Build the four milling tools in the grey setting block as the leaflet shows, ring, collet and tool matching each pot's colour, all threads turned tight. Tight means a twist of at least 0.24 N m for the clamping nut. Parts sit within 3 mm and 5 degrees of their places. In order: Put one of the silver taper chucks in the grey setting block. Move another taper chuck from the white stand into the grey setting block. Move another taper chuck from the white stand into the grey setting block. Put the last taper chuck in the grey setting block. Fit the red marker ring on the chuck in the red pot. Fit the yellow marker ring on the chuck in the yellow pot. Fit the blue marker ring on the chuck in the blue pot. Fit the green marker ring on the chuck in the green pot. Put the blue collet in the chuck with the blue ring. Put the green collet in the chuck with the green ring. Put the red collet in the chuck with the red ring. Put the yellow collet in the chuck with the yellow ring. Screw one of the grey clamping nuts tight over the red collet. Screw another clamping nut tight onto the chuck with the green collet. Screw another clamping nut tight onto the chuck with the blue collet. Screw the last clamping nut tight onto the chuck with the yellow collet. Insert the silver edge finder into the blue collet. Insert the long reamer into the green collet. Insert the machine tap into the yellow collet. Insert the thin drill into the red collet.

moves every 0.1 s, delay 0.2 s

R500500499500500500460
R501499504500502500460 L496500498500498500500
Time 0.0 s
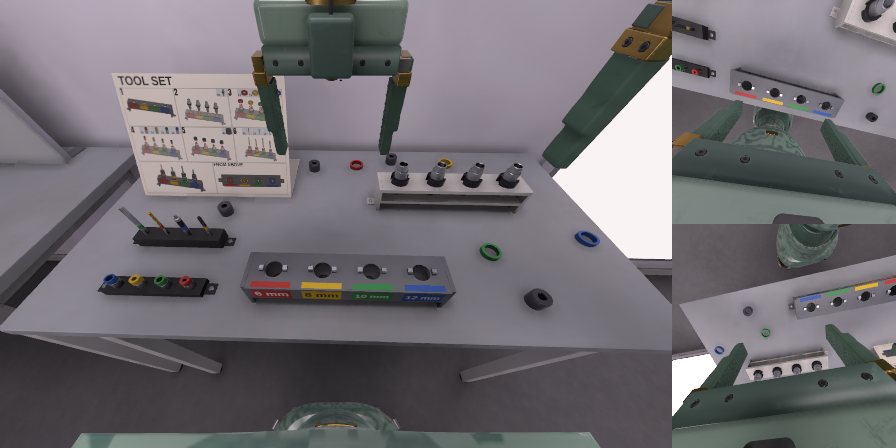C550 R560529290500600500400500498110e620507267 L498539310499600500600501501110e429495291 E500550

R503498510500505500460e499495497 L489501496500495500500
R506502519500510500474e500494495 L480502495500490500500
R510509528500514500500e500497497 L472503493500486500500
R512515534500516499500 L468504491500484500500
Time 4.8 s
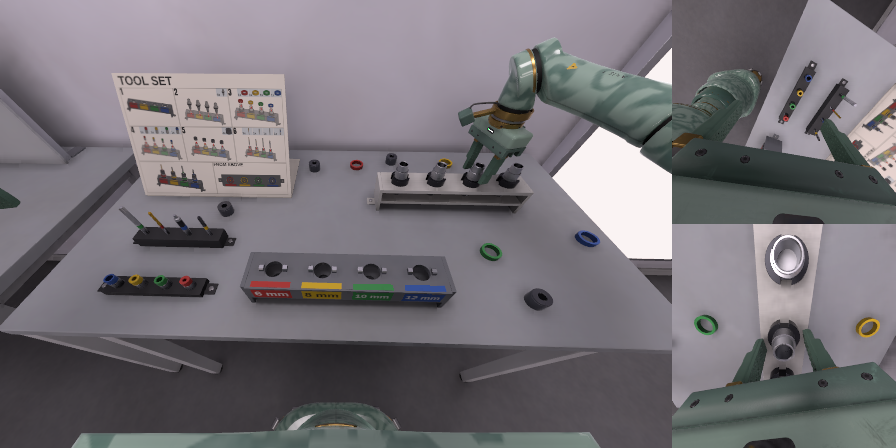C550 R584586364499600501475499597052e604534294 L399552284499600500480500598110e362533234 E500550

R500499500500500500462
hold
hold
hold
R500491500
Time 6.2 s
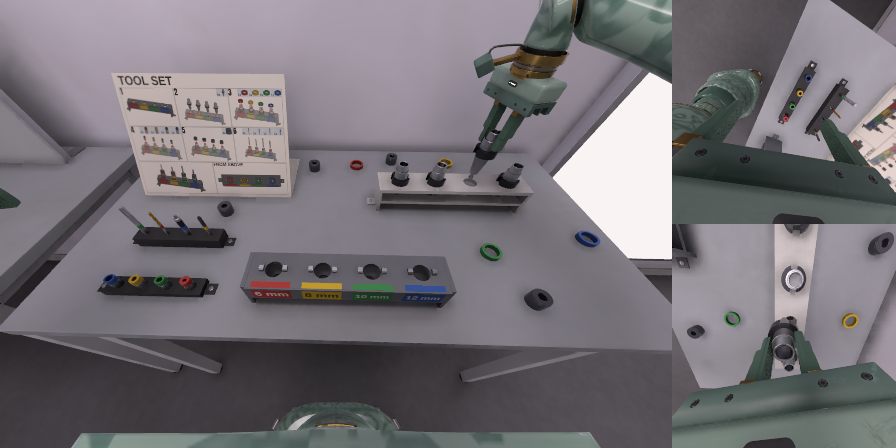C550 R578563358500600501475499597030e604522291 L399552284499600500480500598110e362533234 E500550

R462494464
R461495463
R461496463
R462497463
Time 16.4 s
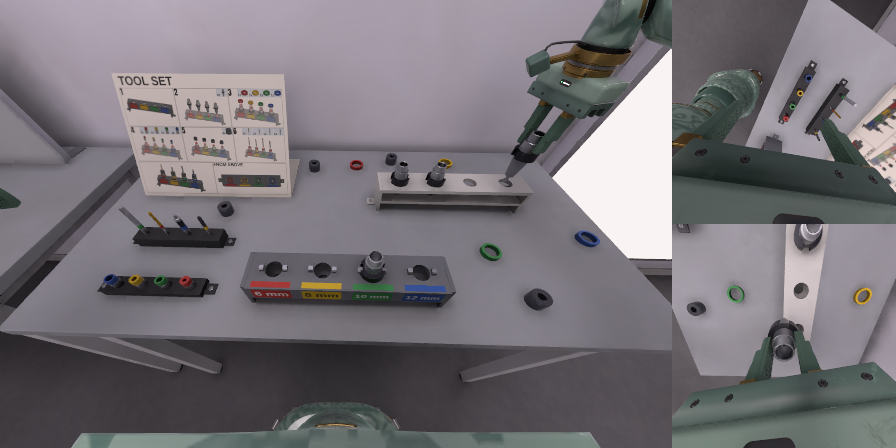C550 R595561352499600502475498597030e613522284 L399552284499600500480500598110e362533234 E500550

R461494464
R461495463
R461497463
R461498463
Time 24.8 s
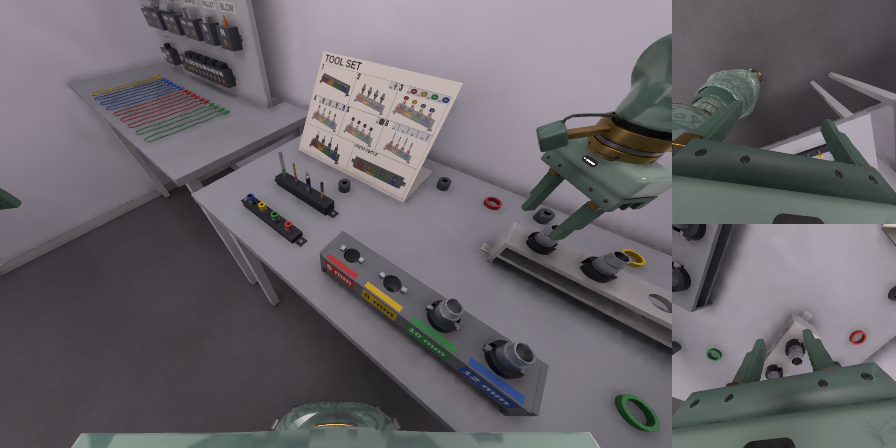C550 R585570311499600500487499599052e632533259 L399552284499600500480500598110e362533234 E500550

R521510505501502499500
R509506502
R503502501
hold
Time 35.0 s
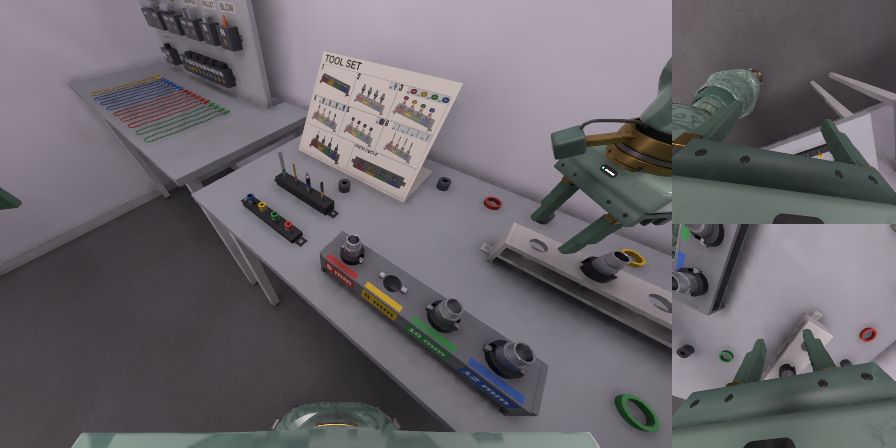C550 R581569303498600501490499600052e634534254 L399552284499600500480500598110e362533234 E500550

R551506496
R546508496
R534509496
R522509497
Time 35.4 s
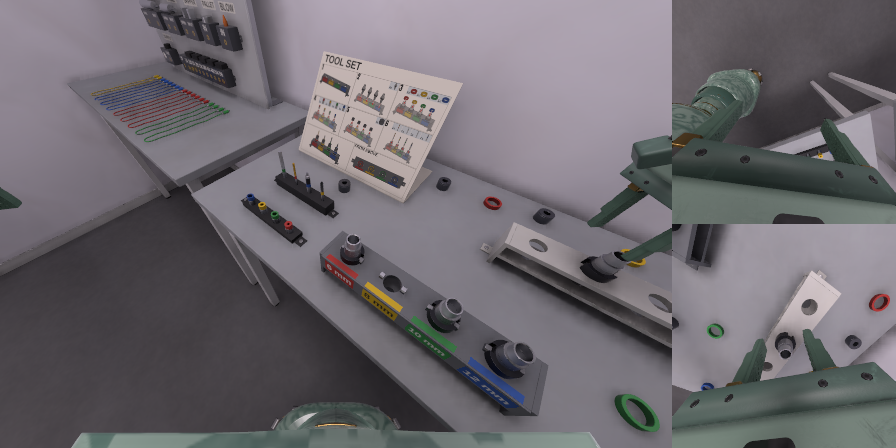C550 R607571301499600501490499600052e638537239 L399552284499600500480500598110e362533234 E500550

R511506499
hold
hold
hold
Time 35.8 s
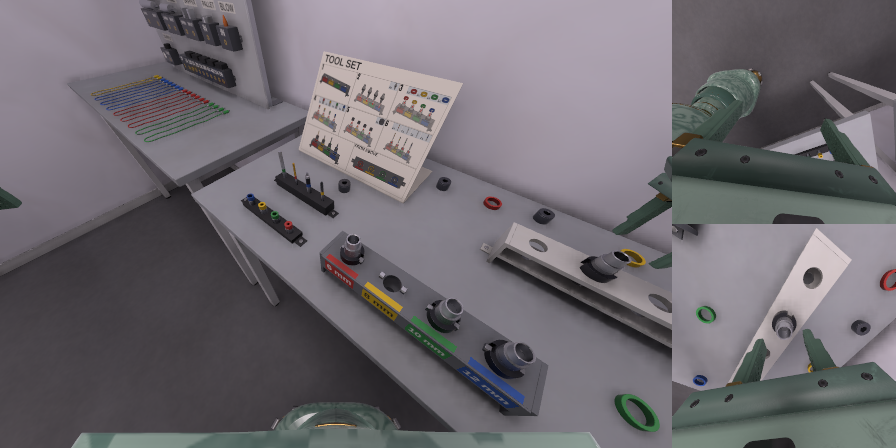C550 R617574300499600501490499600052e638538234 L399552284499600500480500598110e362533234 E500550

R500508500
R500516500
R500521499500501500500
R500523499
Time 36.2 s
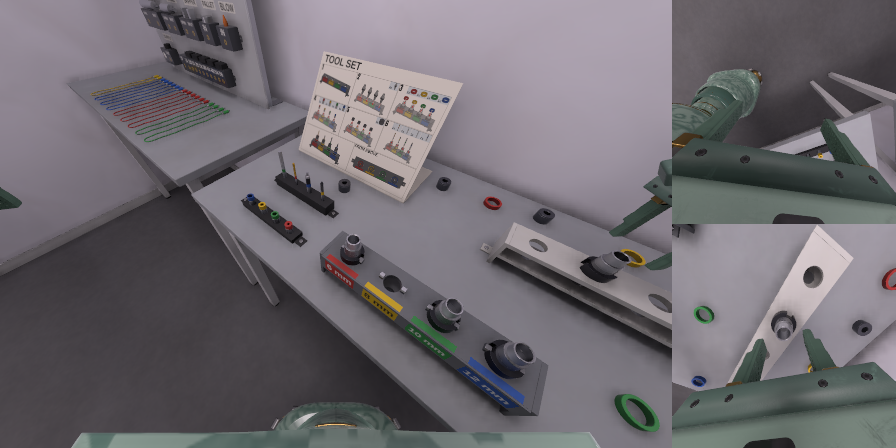C550 R617576301500600501490499600052e638538234 L399552284499600500480500598110e362533234 E500550

R500521499
R500516500
R500509500
R500504500
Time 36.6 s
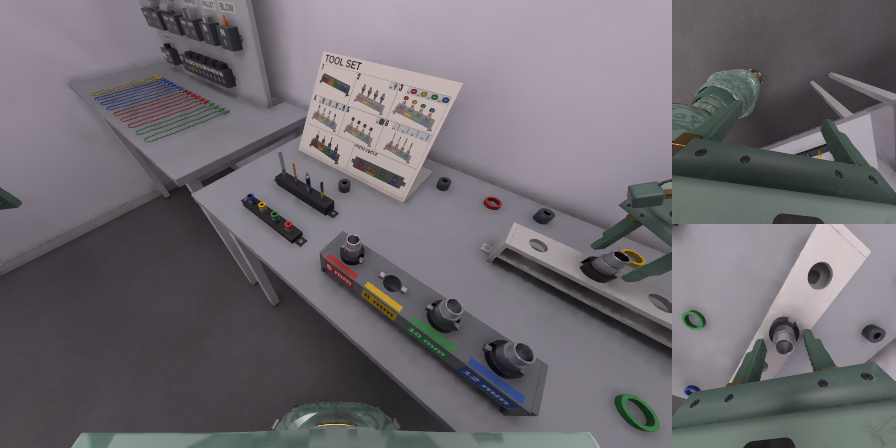C550 R617586301500600501491499600052e639539232 L399552284499600500480500598110e362533234 E500550

hold
hold
R500500500501500500460
R500500500500500500460
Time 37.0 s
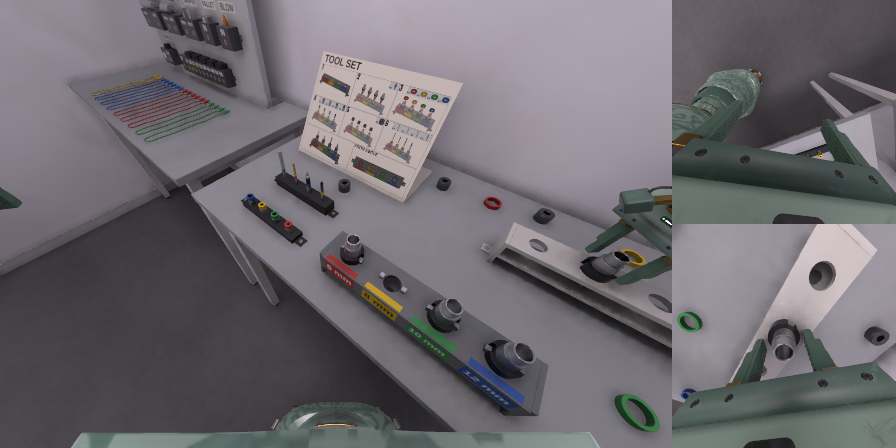C550 R617587301499600501491499600052e639539232 L399552284499600500480500598110e362533234 E500550

R500499499500500500460
R500499499500500500490
R500499499500500500490
R500499499500500500490
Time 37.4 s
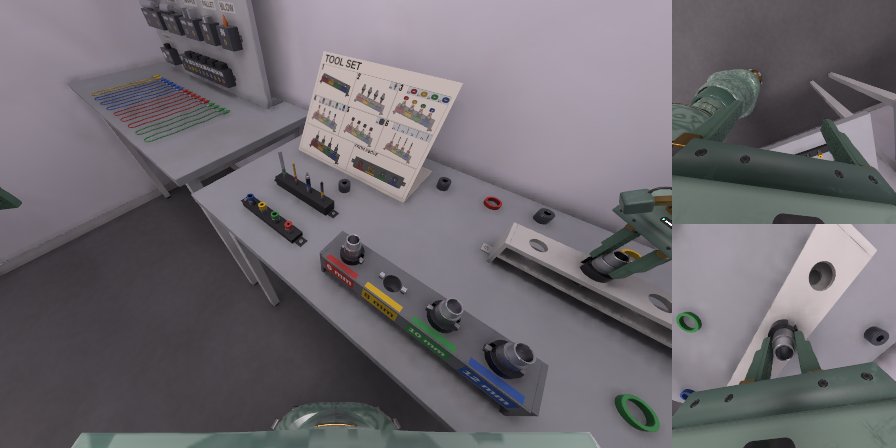C550 R617588301499600501491499600030e639539231 L399552284499600500480500598110e362533234 E500550

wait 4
R500490500
R500479500
R499466500
R497456500
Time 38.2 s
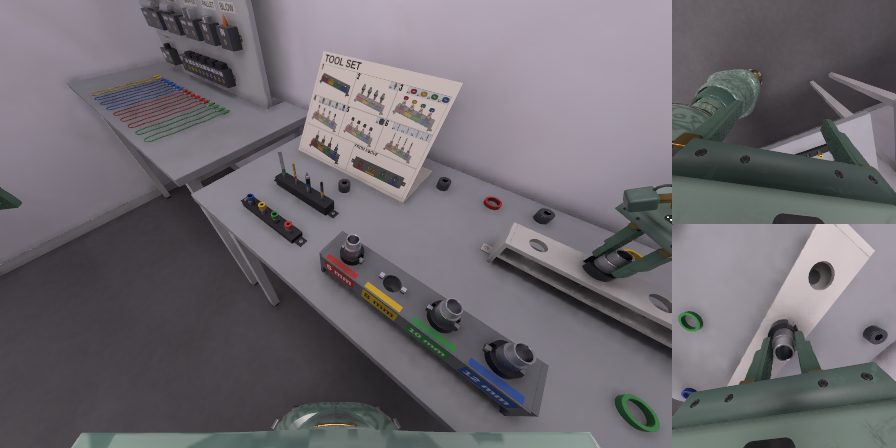C550 R617586301499600501491499600030e638539231 L399552284499600500480500598110e361533234 E500550

R489454500
R479458500
R465470498
R454481497
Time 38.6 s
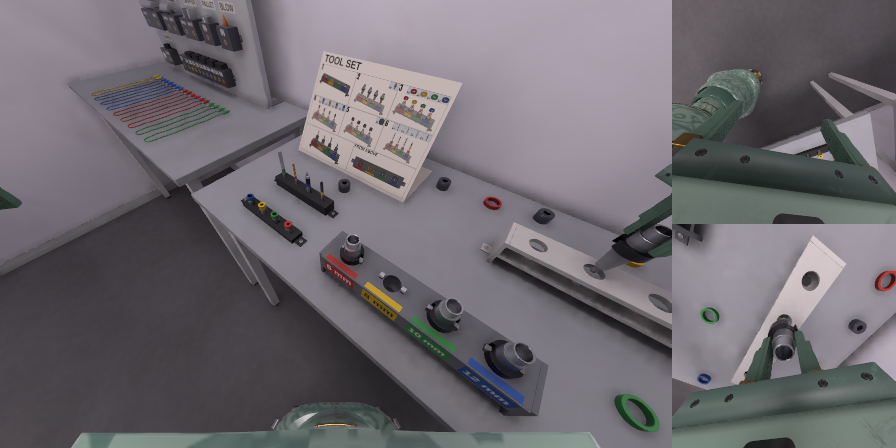C550 R614568300500600501491499600030e638537235 L399552284499600500480500598110e361533234 E500550

R449488497
R448491497e495492529
R447494496e493492531
R448495495e489493535
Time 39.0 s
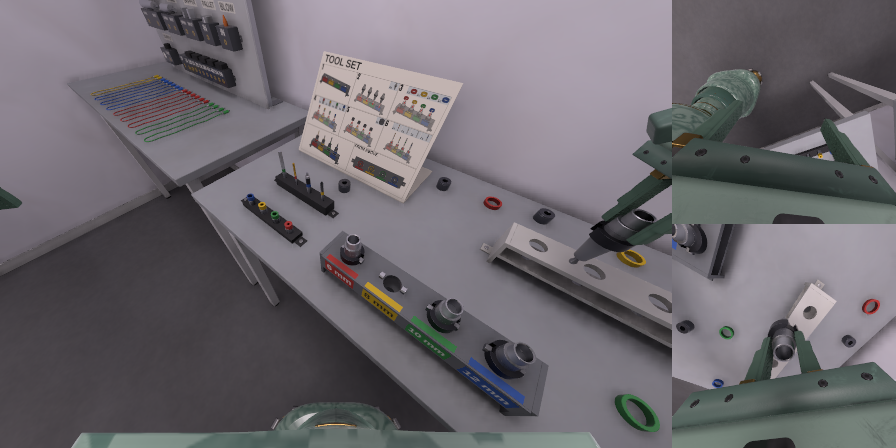C550 R596561299500600501491499600030e637535245 L399552284499600500480500598110e362533234 E500550

R448497495e485494539
R447497496e481495543
R447498496
R447499496
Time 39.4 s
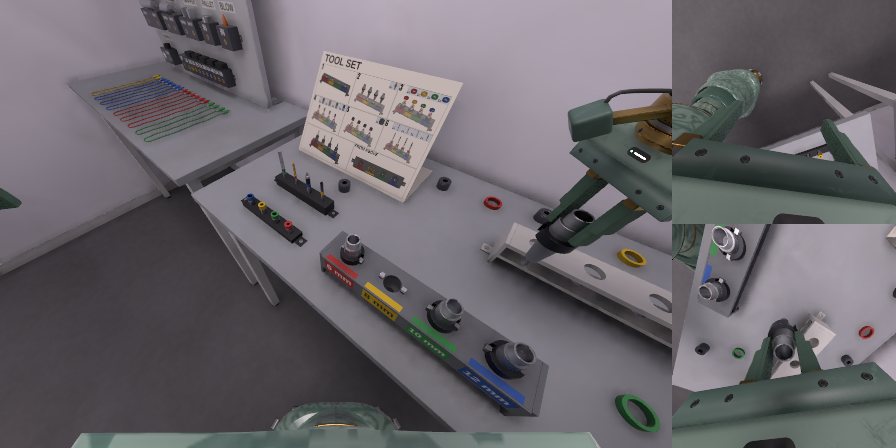C550 R574560297501600501491499600030e632532259 L399552284499600500480500598110e362533234 E500550

R447500496
R448501495
R448503495
R448504495
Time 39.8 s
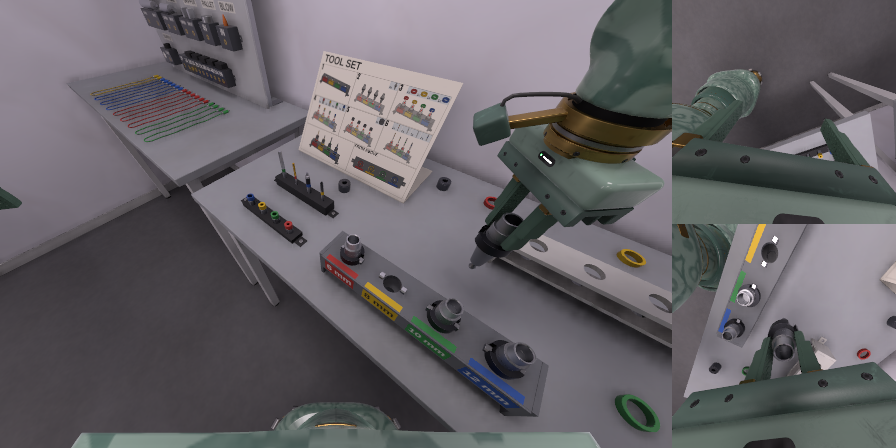C550 R552560295501600501491499600030e620531279 L399552284499600500480500598110e362533234 E500550

R451505496
R458507496e458511527
R470508497e470512518
R480508497e482507510
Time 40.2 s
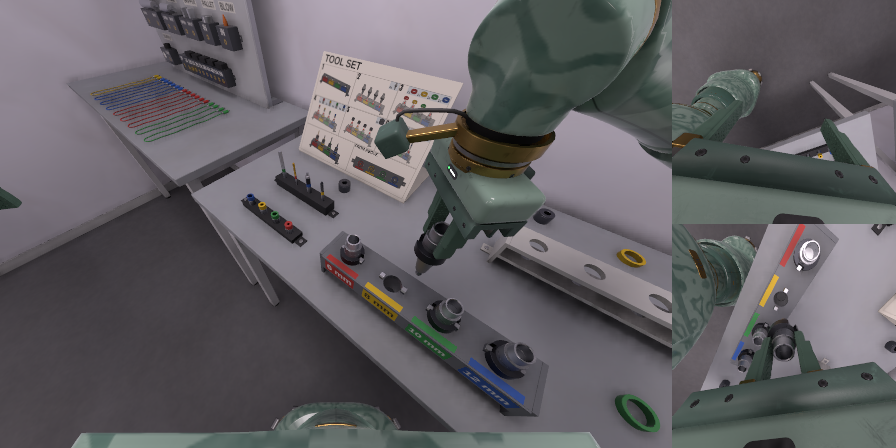C550 R533562294501600501491499600030e601532296 L399552284499600500480500598110e362533234 E500550

R490504498
hold
hold
hold
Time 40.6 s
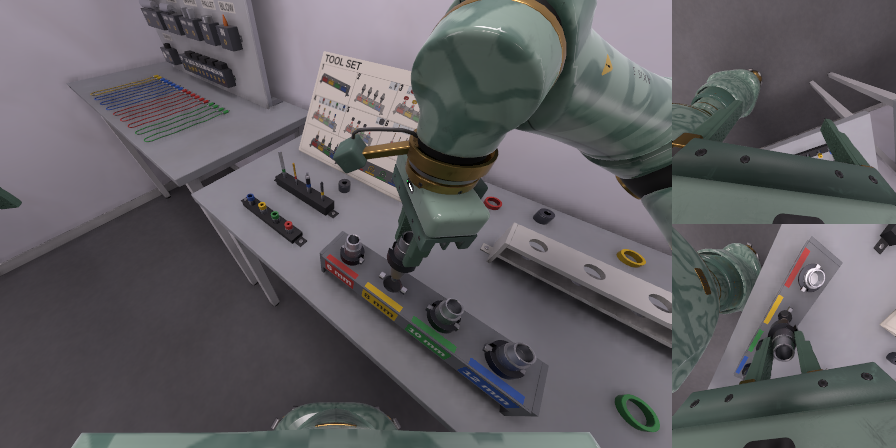C550 R524566293500600501491499600030e591535301 L399552284499600500480500598110e362533234 E500550

hold
hold
R501499499
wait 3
R500506499500500501500
R500515499500500502500
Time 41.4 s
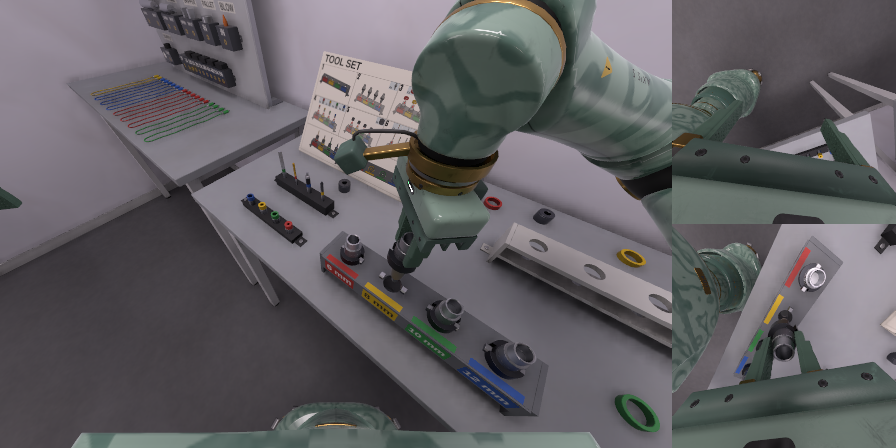C550 R524566293500600501491499600030e591536301 L399552284499600500480500598110e362533234 E500550

R500523499
R500528499
R500529499
R500525499
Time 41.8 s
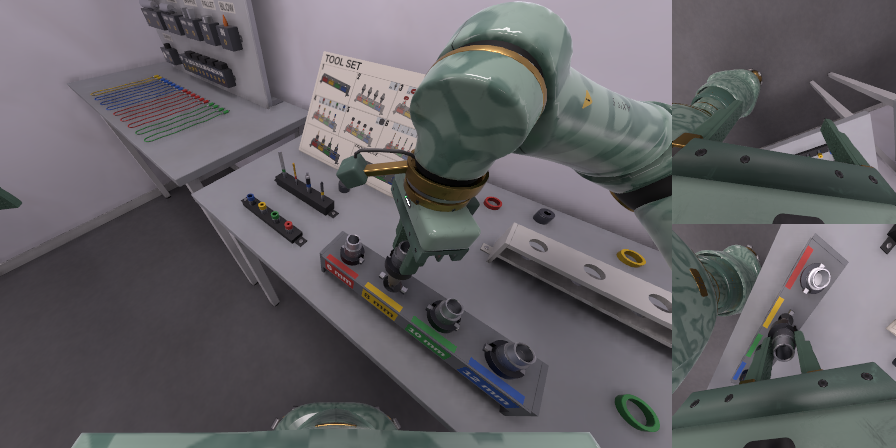C550 R524573293499600501491499600030e593541300 L399552284499600500480500598110e362533234 E500550

R500518499
R500511499
R500505499e501509499
R500501499e501507499
